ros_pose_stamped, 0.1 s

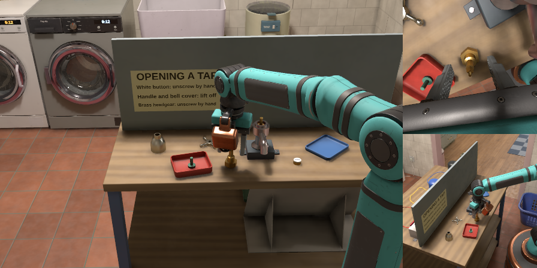R 573 39 911, 0 0 -100, -65 -76 0, 58. Camera -412 582 1646, 78 -35 -52, -42 -91 -2
pose: {position: {x: 0.5733, y: 0.0392, z: 0.9110}, orientation: {x: -0.937, y: 0.349, z: -0.001, w: 0.000}}
gripper: {position: 0.0580}

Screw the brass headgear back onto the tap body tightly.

pose: {position: {x: 0.5728, y: 0.0392, z: 0.8768}, orientation: {x: -0.937, y: 0.349, z: -0.002, w: 0.001}}
